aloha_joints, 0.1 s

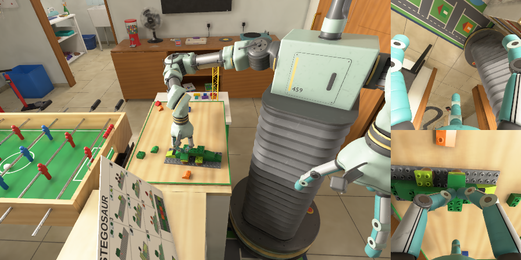R joints 54 73 -66 119 -136 104 -75, 359 -386 89, 0 0 -100, -6 -100 0, 71, tips 0 -8 147, 9 5 147, -98 57 126. L joints 111 26 -98 81 -110 117 -74, 529 137 340, 0 0 -100, 0 -100 0, 142, tips 0 82 147, 71 -41 147, -71 -41 147. Torso joints 370. Base. Camera 862 31 708, -64 -45 -62, -54 84 -5
[1.945, 0.446, -1.705, 1.411, -1.921, 2.040, -1.297, 1.00, 0.000, 0.082, 0.147, 0.071, -0.041, 0.147, -0.071, -0.041, 0.147, 0.944, 1.279, -1.148, 2.086, -2.373, 1.822, -1.306, 0.50, 0.000, -0.008, 0.147, 0.009, 0.005, 0.147, -0.098, 0.057, 0.126, 0.370, 0.000, 0.000, 0.000]

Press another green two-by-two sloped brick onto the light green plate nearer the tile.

[1.945, 0.446, -1.705, 1.411, -1.921, 2.040, -1.297, 1.00, 0.000, 0.082, 0.147, 0.071, -0.041, 0.147, -0.071, -0.041, 0.147, 0.939, 1.278, -1.149, 2.084, -2.374, 1.816, -1.304, 0.50, 0.000, -0.008, 0.147, 0.007, 0.004, 0.146, -0.097, 0.057, 0.127, 0.370, 0.000, 0.000, 0.000]
